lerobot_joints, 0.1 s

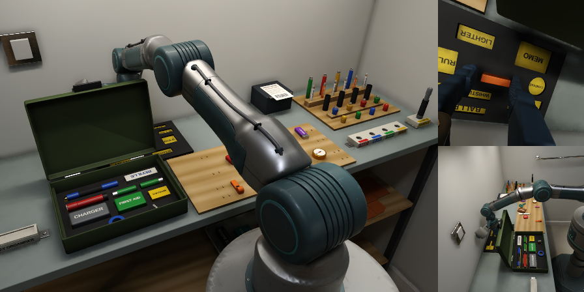R joints -6 73 40 9 78 2, 738 116 898, -21 14 -97, 0 99 14, 61. Torso joints 244. Base. Camera -265 309 1572, 73 -37 -57, -44 -90 2
{"j1.pos": -6.2, "j2.pos": 72.9, "j3.pos": 40.1, "j4.pos": 9.2, "j5.pos": 78.1, "j6.pos": 2.5, "grip.pos": 68, "t1.pos": 244.3, "forward.pos": 0.0, "left.pos": 0.0, "turn_left.pos": 0.0}

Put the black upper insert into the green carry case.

{"j1.pos": -6.1, "j2.pos": 73.2, "j3.pos": 39.8, "j4.pos": 9.2, "j5.pos": 78.1, "j6.pos": 2.5, "grip.pos": 68, "t1.pos": 244.3, "forward.pos": 0.0, "left.pos": -0.1, "turn_left.pos": 0.0}
